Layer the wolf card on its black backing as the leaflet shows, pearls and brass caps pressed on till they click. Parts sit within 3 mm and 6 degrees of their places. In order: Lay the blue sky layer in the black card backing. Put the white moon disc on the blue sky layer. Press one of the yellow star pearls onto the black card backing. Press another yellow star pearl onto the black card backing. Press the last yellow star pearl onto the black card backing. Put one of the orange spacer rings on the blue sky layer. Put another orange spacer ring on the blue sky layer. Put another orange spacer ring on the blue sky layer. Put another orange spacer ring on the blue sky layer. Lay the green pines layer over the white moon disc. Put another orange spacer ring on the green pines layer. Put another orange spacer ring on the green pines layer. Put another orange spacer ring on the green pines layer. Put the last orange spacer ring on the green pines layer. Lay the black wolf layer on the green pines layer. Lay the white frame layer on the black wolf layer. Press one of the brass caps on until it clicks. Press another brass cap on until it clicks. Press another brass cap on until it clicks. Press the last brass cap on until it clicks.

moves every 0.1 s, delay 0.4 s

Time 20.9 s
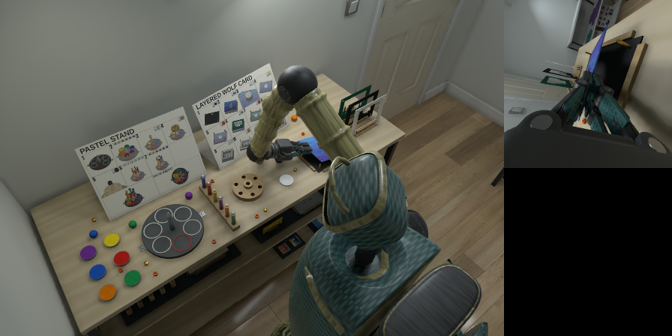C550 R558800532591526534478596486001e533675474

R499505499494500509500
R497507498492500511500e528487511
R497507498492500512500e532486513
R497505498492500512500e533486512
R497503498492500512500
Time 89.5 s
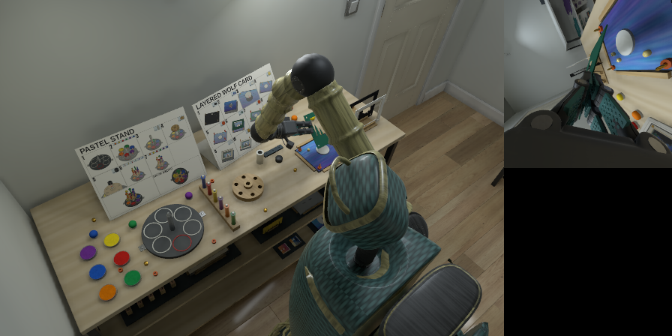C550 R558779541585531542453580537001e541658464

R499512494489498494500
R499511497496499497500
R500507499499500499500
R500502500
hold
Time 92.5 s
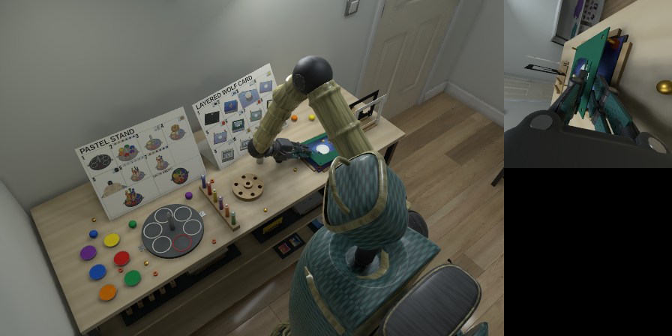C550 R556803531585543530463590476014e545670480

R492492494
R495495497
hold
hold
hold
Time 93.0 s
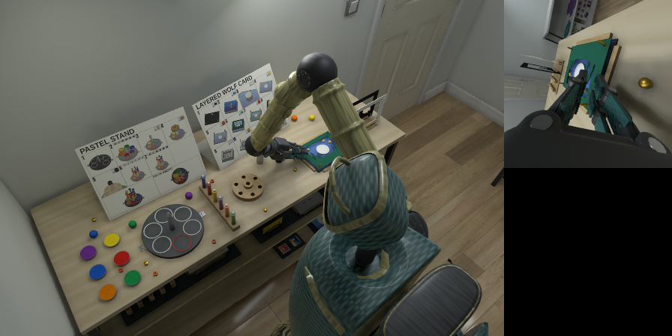C550 R551801528583548529459587473014e546667478

R499493499e506495500
R495486496500501502514
R485484489501506507500
R473485481503510512500e514484492
R461488473504514517500e516484493
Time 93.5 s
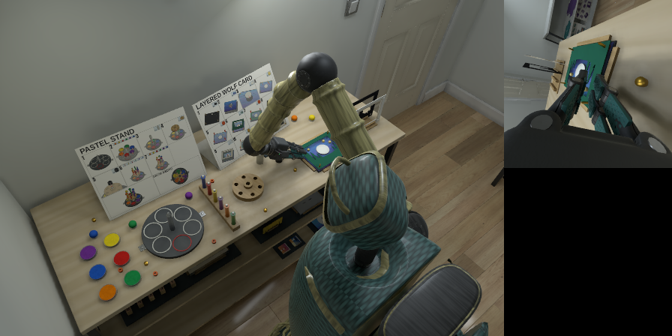C550 R550799527583548529459587473014e546666477

R454492468504518520500e515486495
R449496468503519522500e514489497
R445498470503519523500e512491498
R443500475504519523500e509495499
R441502481504519522500e505498501
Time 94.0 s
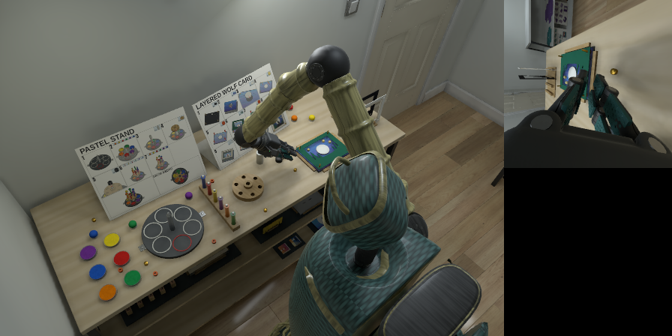C550 R536792517575564518438577486014e553658474

R440505487503518522500e501503504
R439507493503517521500e497506505
R438509496503517520500e493509506
R439510499503516519500e490510505
R442510500503514518500e488510503
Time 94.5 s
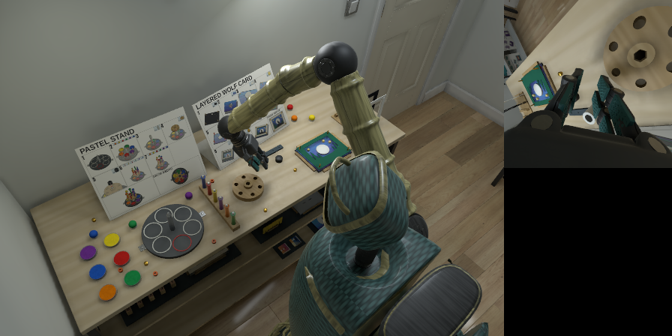C550 R506792503546589502412545517028e557654472

R448510501503513517500e488509502
R459512501503511514500e489509502
R469513500502508511500
R482514499501504507500
R492511500501502503500
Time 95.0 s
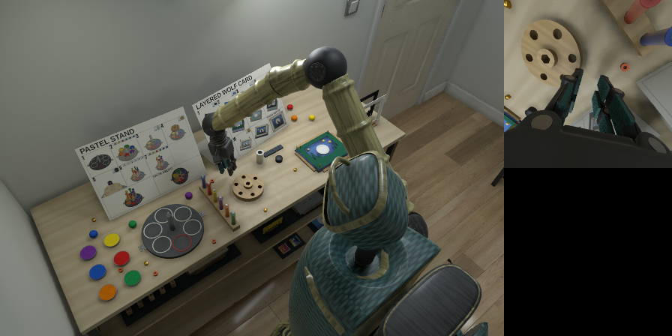C550 R473796502514599498411513544028e551659474

R498506500
hold
hold
hold
R499507499500500500493
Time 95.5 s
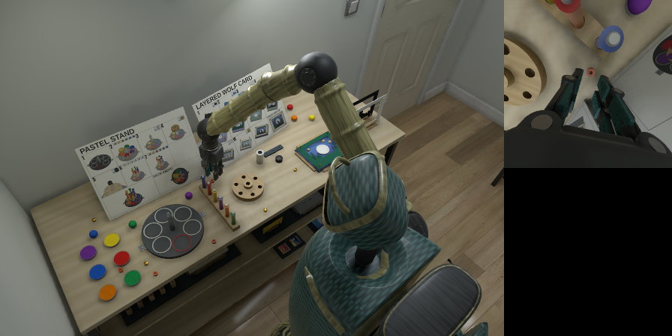C550 R462803502501600500416501554028e546664474

R499514499
R499515499
R500510499
R500505499
R500503499
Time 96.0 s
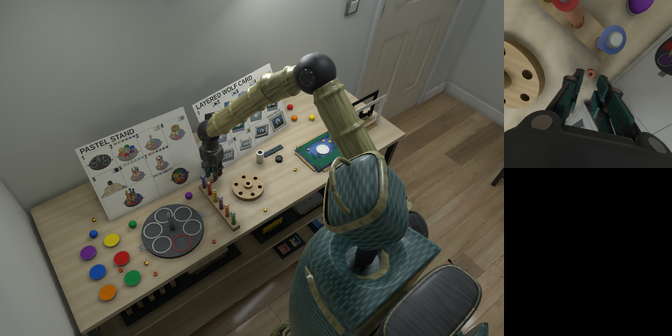C550 R462804502500600500416500554025e545664474

hold
hold
R500499500500499501489
hold
R500500500500500500500
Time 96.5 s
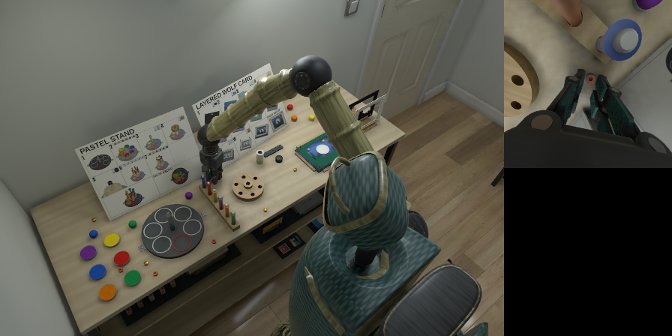C550 R461809501500600500416500554021e542667475

hold
hold
hold
R502492501
R506483503500498500500e514491502
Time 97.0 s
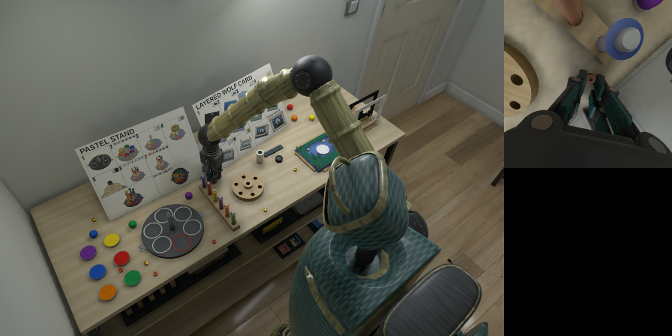C550 R461809501500600500415500553015e543667475

R519474509500493500500e529486507
R534471516500487500500e543482512
R545471521499483500500e553483516
R551472524499481500500e559486518
R553474525500480499500e563489517
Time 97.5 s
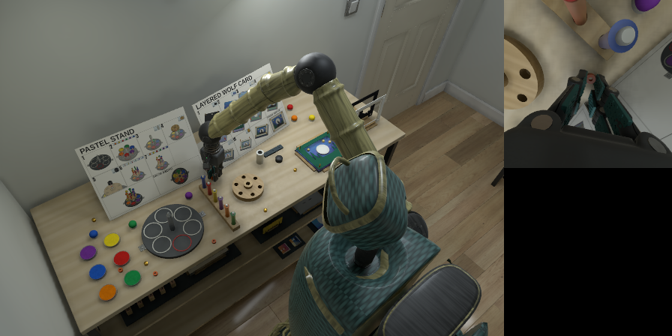C550 R463804503500600500414500551015e545665475

R554476525500480499500e563493515
R556481526500480499500e563497515
R557487527500479499500e563502515
R557495528500478499500e562508515
R558503528500478499500e560514515
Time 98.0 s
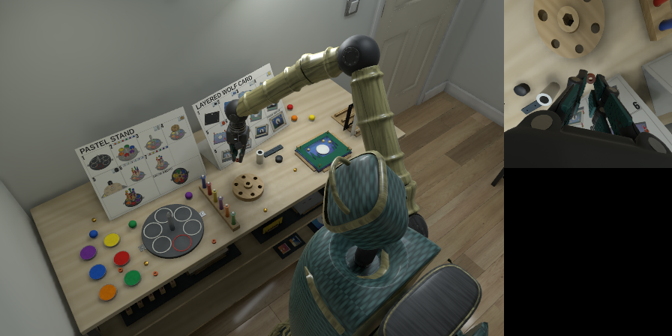C550 R490789515499600500402499519015e575656484

R558509528500478499500e557517514
R557515526500479499500e554520513
R554517526500480500500e550522511
R551518524500481499500e546522509
R543518520500484499500e537521507
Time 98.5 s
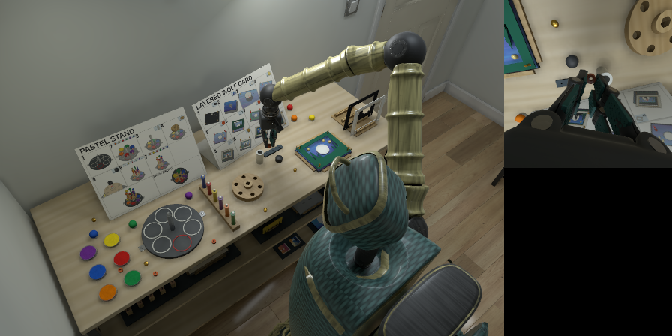C550 R521785531499600500402499478015e610659492

R532518515501488499500e525517505
R518516508501493499500e512511504
R507512503500497499500
R502507501500499500500
R500502500
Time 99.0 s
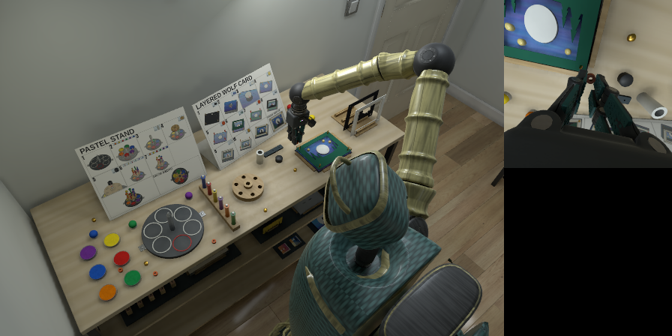C550 R548795544499600499416499446015e637671498

hold
hold
hold
hold
hold
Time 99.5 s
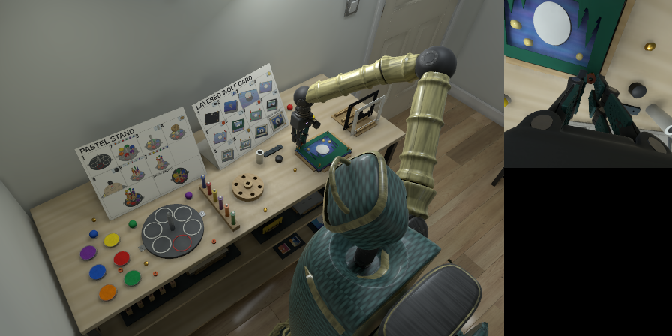C550 R552799546500600500418500442015e641675500

hold
R499499499
hold
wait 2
R499503499
R498506498
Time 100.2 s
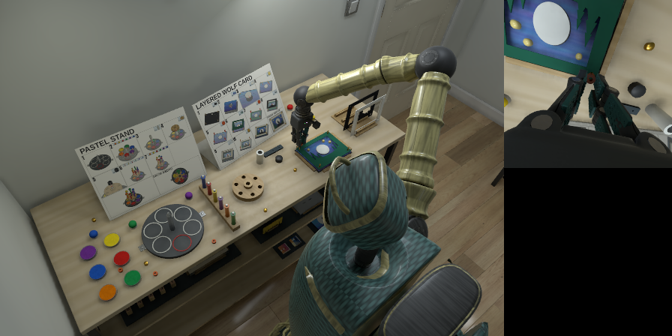C550 R551799545500600500418500442015e641675500

R499509499
R500510499
R500509499
R499507500
R499504500
hold
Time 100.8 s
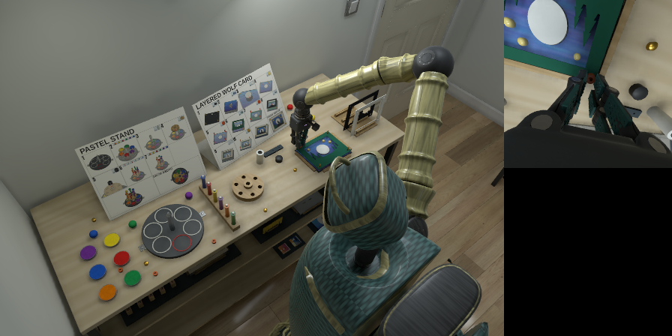C550 R551802545500600500418500442015e639675501

R500499499
hold
R500499499500500500510
R500500500500500500508
hold
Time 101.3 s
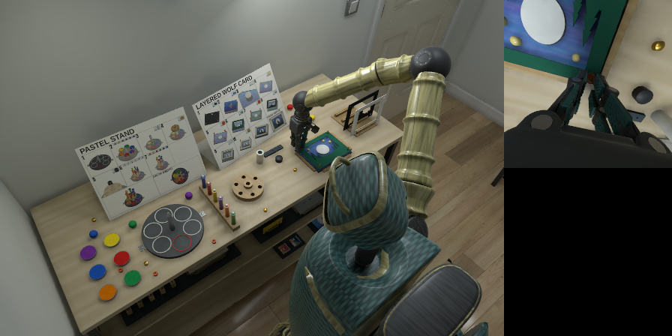C550 R551805545500600500418500442015e638676502

hold
R499498499
R499490499
R497481497500499500507e505493494
R490472486e503488491
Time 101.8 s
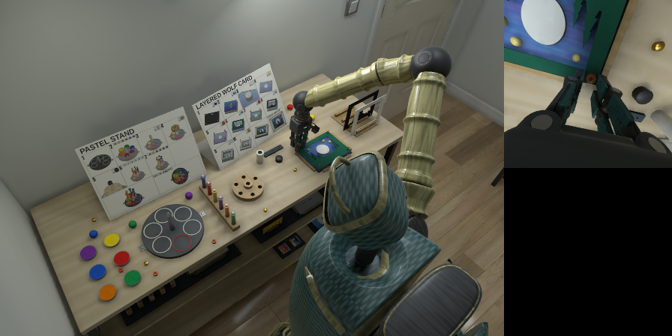C550 R551805545500600500418500442023e638676502

R481467473500498499500e497481487
R471472461501496499500e486478487
R464480452500495500500e478479489
R462485449499495500500e473480491
R462487449499495500500e471481491
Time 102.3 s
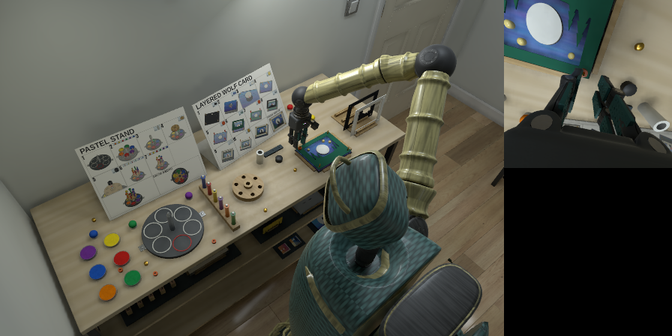C550 R548796541499600500419499441030e639673499

R462487449500495500500e469482490
R462486448500495500500e468483489
R462486448499495501500e468484488
R461486448499495501500e466485488
R461486449499495500500e465487487
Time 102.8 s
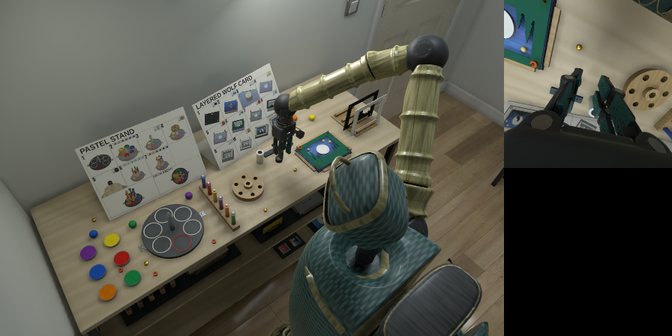C550 R529785514500600501425501434030e627661492

R462487449499495500500e465488486
R462487448499495501500e464488485
R461487448499495501500e463489484
R461489448499495500500e461492483
R461493448499495500500e459494483
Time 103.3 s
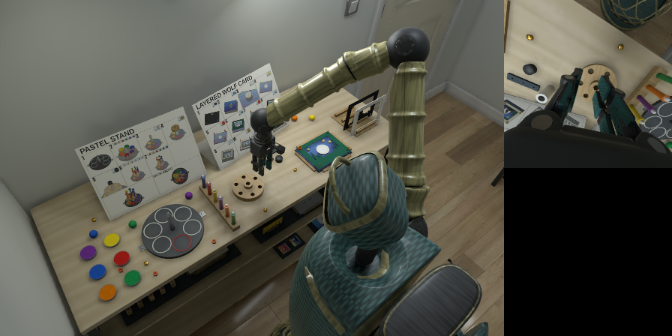C550 R508778486501600501431501427030e608651484

R461501448499495501500e455497483
R461510449499495501500e451501483
R463521451499495501500e446506483
R466530454499496501500e444510483
R470537461499496501500e445514484
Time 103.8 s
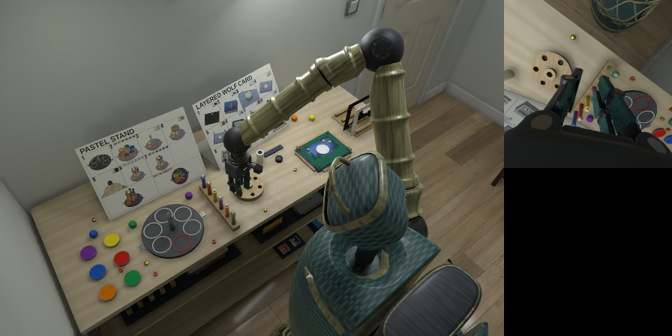C550 R487772457501600501439501421030e586645474

R476541468499497501500e449517486
R483540478499498501500e458518489
R490537487e468516492
R496528495e479512496
R499518499e488508499
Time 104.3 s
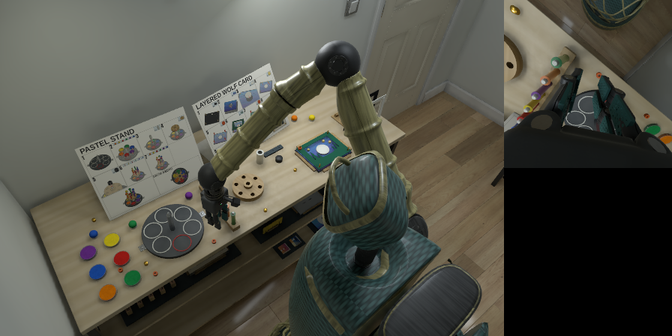C550 R470787432501600501445501416030e556648463

R500508500
R500502500
hold
hold
R500507500500500500494
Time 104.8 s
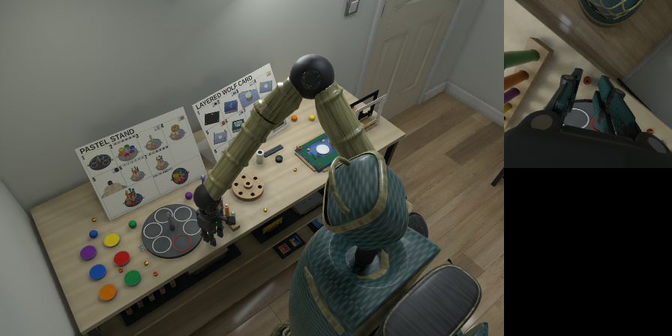C550 R466803427500600500446500416030e540656459

R500513500
R500514500
R500510501
R500506500
R500503500500500500485
hold
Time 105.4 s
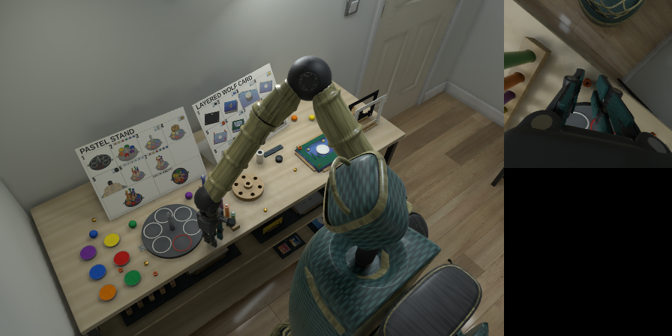C550 R466806427500600500446500416024e538657458

hold
hold
R500499499
R500493500
R501483501
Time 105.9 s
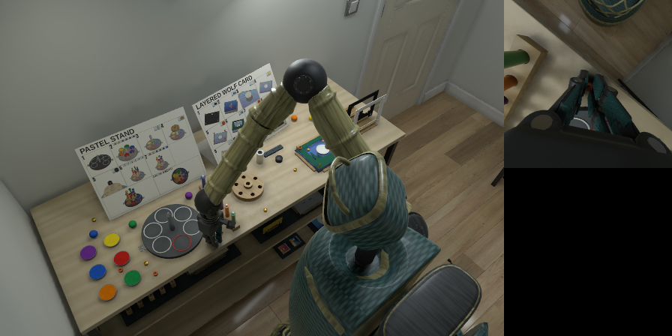C550 R466809427500600500446500416012e536658458

R507469505e526486508
R513457510e540481512
R521452518500501500500e550478514
R528453523500502500500e556479515
R533458528500503500500e560482516
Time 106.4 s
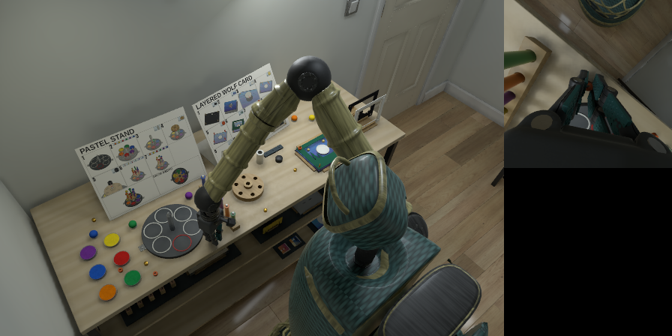C550 R466805428500600500446500416011e538657458

R537463531500503499500e561487516
R541472534500503499500e560491516
R544483536500503499500e558495515
R546495538500503499500e554500515
R547504539500503499500e550504515
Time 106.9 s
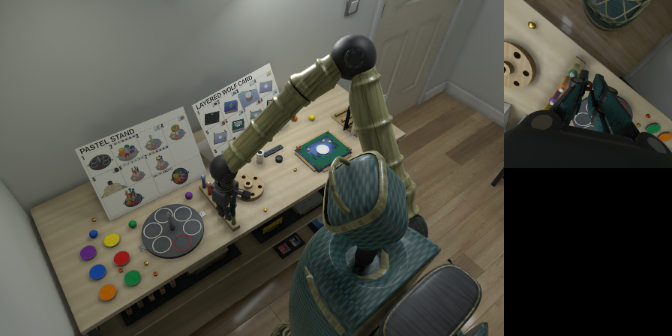C550 R481779440499600500444500417011e566645466

R547510539500504499500e546506514
R547513539501504499500e544508513
R547514538501503499500e544509512
R547515538501503499500e544511510
R547515538501504499500e544513508
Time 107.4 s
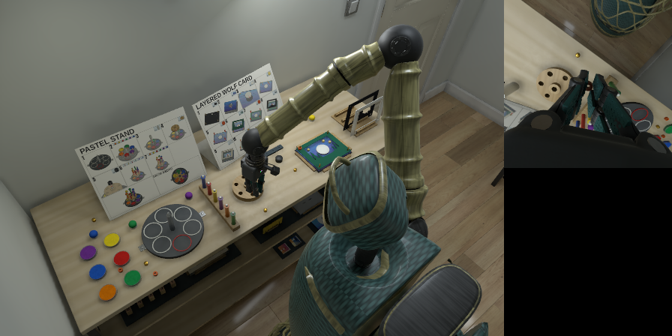C550 R505774460499600499439499421011e598644475

R546514538500504499500e545514507
R546514538500503499500e544515506
R547515539501503499500e544516504
R547515538501503499500e543517502
R546514538501503499500e542518500
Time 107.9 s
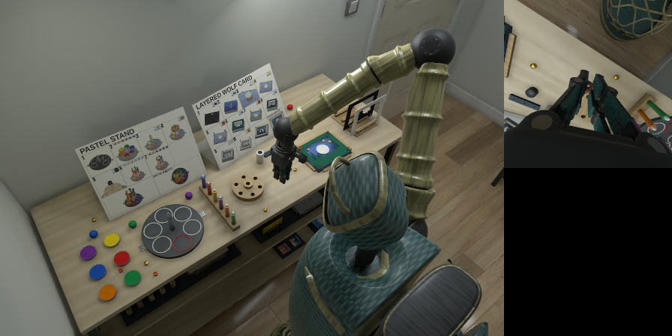C550 R531782482499600499434499425011e624650482

R545514538501504499500e540518499
R544514536501504499500e536518498
R537516530e527515499
R528517523501502499500e516512501
R516515514e506507503
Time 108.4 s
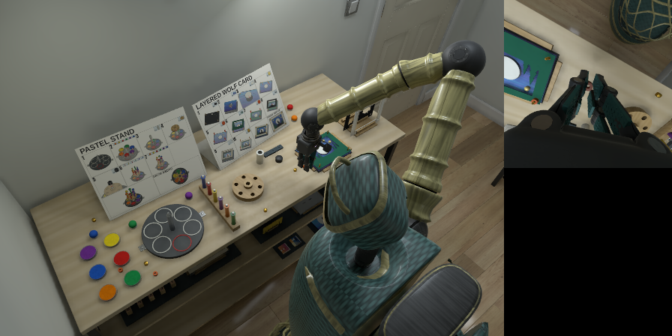C550 R556790503499600499429498429011e650661485

R507511506e498503504
R502506501e496500502
R500502500501500499500e497499501
R500500500
hold
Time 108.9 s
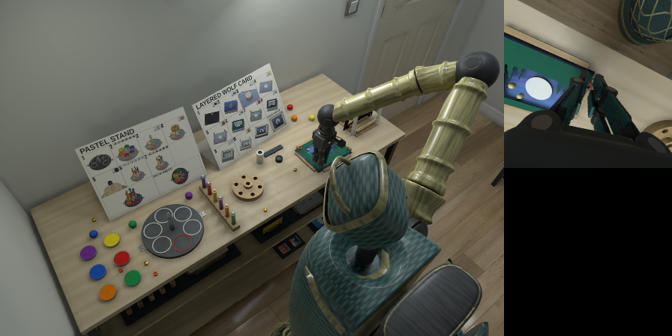C550 R571798516499600499427499432011e664670485

R500500500
R501503501
R501506501
R501508500
R500510500
R500510500
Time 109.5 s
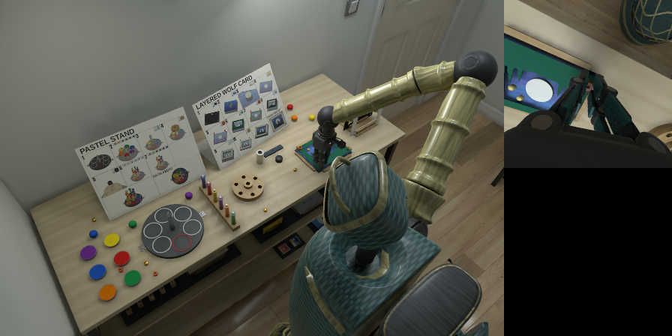C550 R571799516500600500427500432011e663670486

R500508500
R500504500
hold
hold
R499500500500500500507
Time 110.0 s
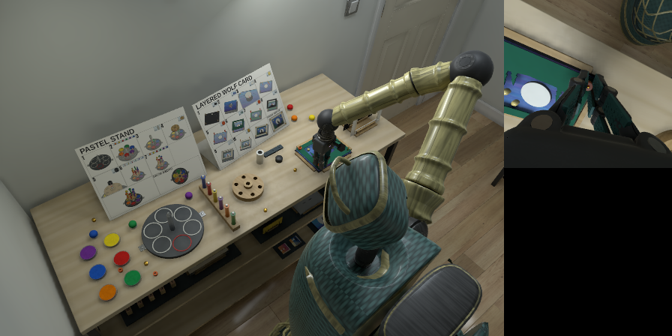C550 R572804516500600500427500432011e661671488

hold
hold
hold
R500498499e504502499
R500491499e506500496
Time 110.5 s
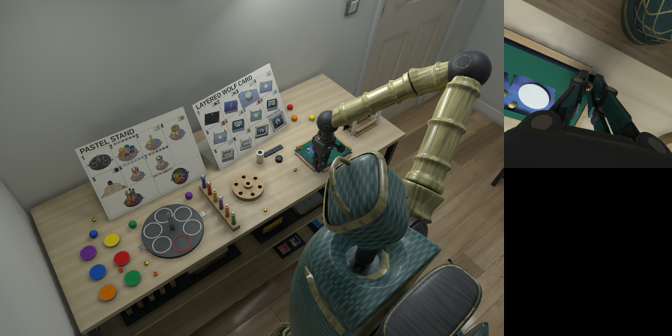C550 R572805516500600500427500432016e660671489

R497482498500500500512e506495492
R487472490e499487490
R476466481e489481490
R463470472e474477494
R454478465e462477498
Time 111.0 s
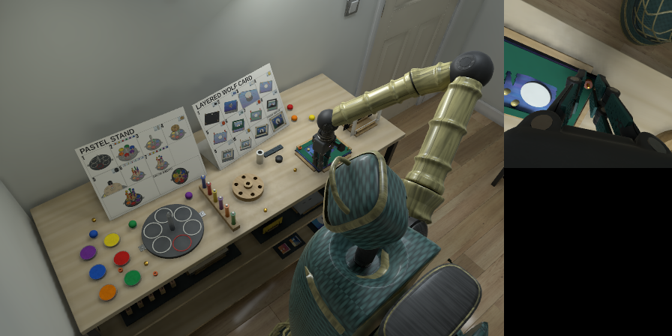C550 R572802516500600500427500432018e662671488

R451483463e455478499
R451484462e454479499
R451484462e453480497
R450485462e453482495
R450485462e453484493
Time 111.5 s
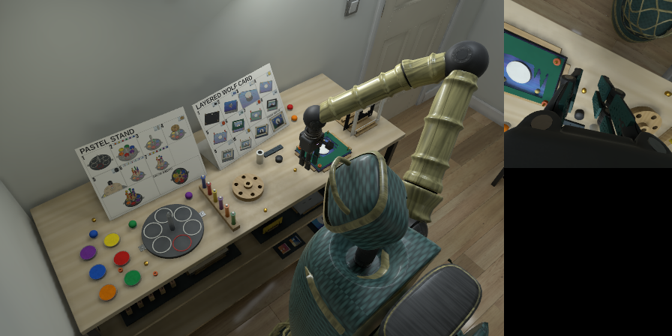C550 R554788503500600501427501432030e652661484

R450484462e454485491
R451484462e455487490
R451485462e455489489
R450487462e453491488
R449490462e451493487
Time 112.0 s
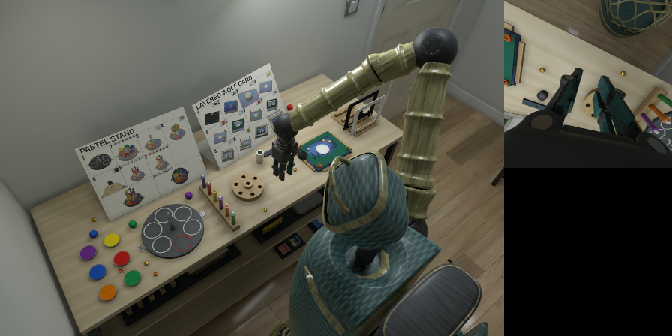C550 R527779482501600501427501432030e624649480

R448495462e449496486
R449500461e446499486
R449506461e444502485
R449512462e442506484
R449516463e442510483
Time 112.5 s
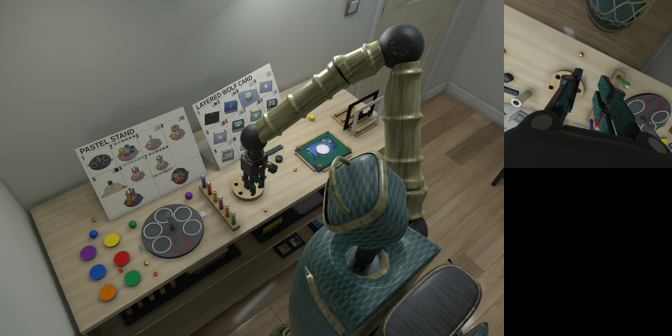C550 R500772460501600501427501432030e597642472

R450518463e443512481
R451519463e445514480
R451519462e447517479
R451519463e448519478
R450519463500500501500e450521476
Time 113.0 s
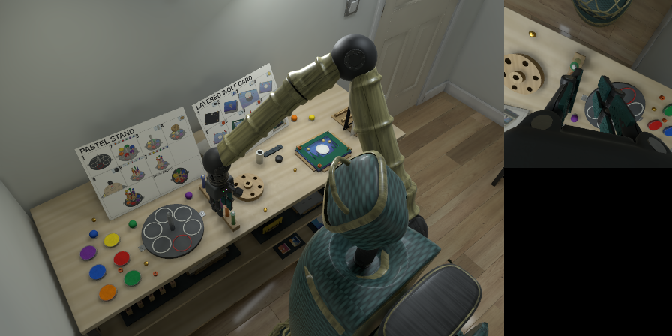C550 R472777439501600500427501432030e565643462

R450519463e452523475
R450519462e454525475
R451518463e457530480
R453519465e460541498
R460520471e466546511
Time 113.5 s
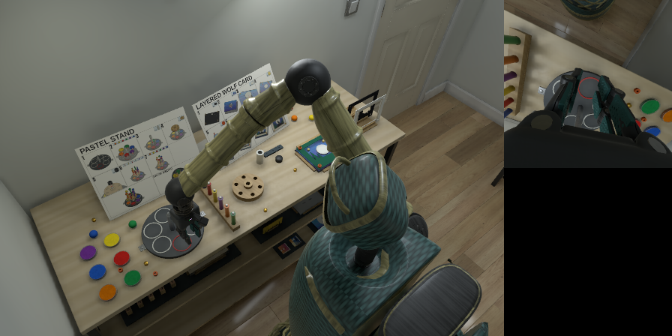C550 R448786420501600500427501432030e536653449

R470520479e472542512
R482518487e482531510
R492514494e491519508
R498508499e497509506
R500502501
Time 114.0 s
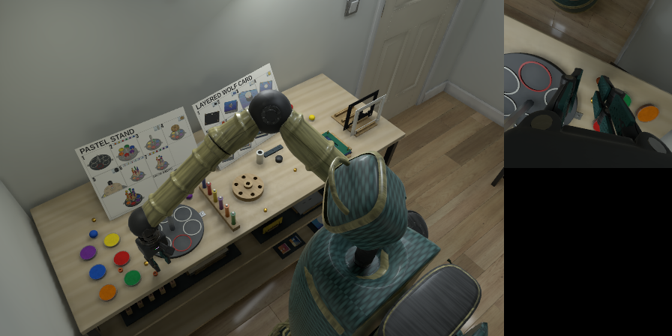C550 R422798399501600500427501432030e513672443

hold
hold
hold
hold
R500500501
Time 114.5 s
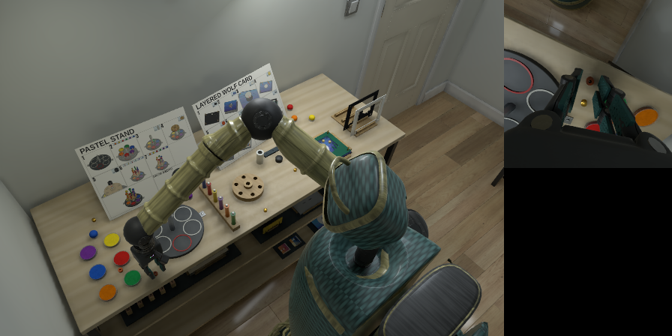C550 R418803397500600500427500432030e507682446

R501500501
hold
R500500500
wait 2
R500507499500500500494
R499513498
R498513497e494511501
R498510497e496512506
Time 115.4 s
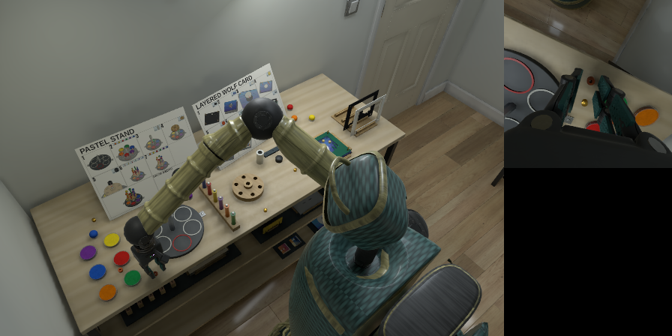C550 R418803397500600500427500432030e508682447

R500506499e497511508
R500503500500501500485e499508508
Re500505505
hold
hold
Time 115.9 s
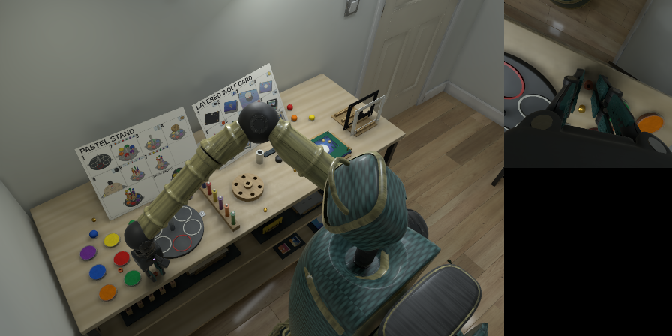C550 R418808396500600500427500432024e505686447

R500499500
R501492501
R505483505500499500500
R516476517e521482518
R528472530500499500500e532477529
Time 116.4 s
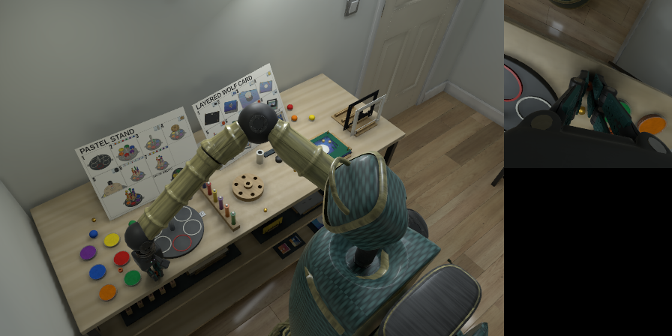C550 R418809396500600500426500432010e505688449

R536472541500499500500e541474534
R540475544500499500500e545476535
R541476544500498499500e547479535
R542477545500498499500e549482534
R541477545e551484532
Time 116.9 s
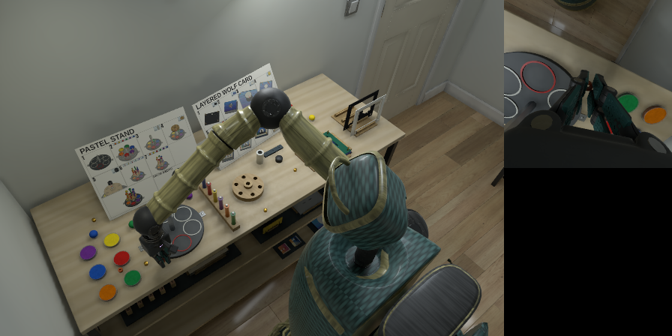C550 R427798406500600500427500431010e514680456

R541476545500499499500e553486530
R541475545500498499500e555488528
R542477545500498499500e555491527
R542479546e556493525
R542482547500499499500e557497523
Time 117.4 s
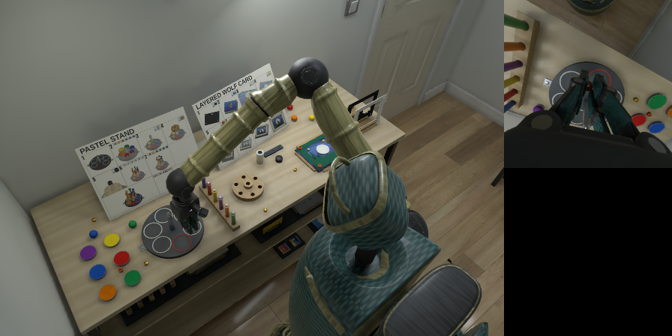C550 R449785430499600500429499429010e540669475

R543488547500498499500e556501521
R544494548e555505520
R544502548500498499500e553510520
R544509547e550513519
R543513547501499499500e548516517
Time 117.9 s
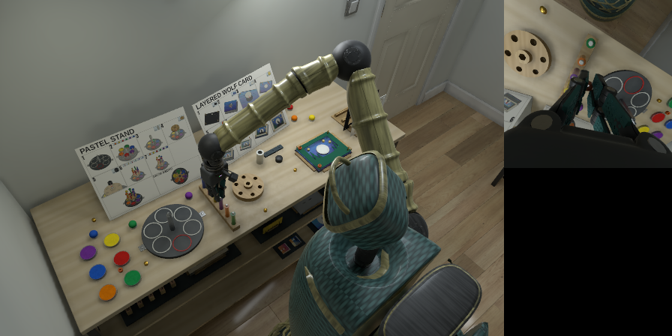C550 R469774453499600500431499428010e572664490

R542516547501498499500e547518515
R542518547e546520514
R543519547500499499500e546520512
R543519546501498499500e546521509
R543518546e545523507
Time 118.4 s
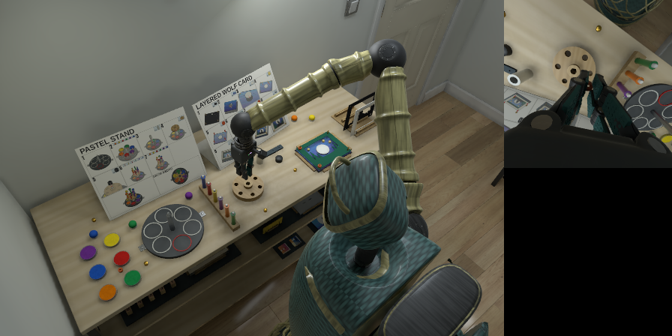C550 R495776482499600500434499425010e602670501

R542518546501499499500e544524506
R541518545500498499500
R536516539
R529512531e527515500
R519508521e518513501
